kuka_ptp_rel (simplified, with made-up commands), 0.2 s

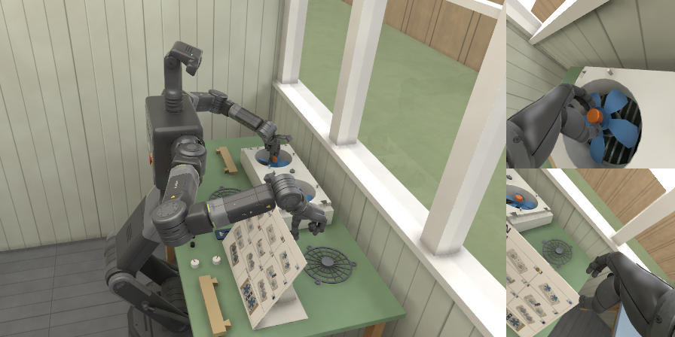R joints 88 111 -68 104 109 -74 -21, 290 -549 1148, 0 0 -100, 97 25 0, 47, tips 15 16 124, 24 77 126, 6 77 125, -10 40 66, -22 39 59. L joints 66 43 -83 101 36 -98 111, 494 258 898, 0 0 -100, -60 -80 0, 37, tips 15 -21 124, 24 -72 125, 7 -73 125, -10 -40 66, -21 -39 59. Torso joints 352. Base. Camera -201 -1441 2006, 28 79 -54, 95 -29 6

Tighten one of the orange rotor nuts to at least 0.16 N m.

R: GRIP(46.9)
L: PTP_REL {A1 0.00, A2 0.01, A3 -0.01, A4 -0.07, A5 -0.01, A6 0.07, A7 -0.03}
L: GRIP(27.6)
L: SET_thumb({thumb_x 0.7, thumb_y -5.2, thumb_z 0.0})
L: SET_index({index_x 0.0, index_y 4.6, index_z 0.0})
L: SET_middle({middle_x 0.0, middle_y 4.2, middle_z 0.1})
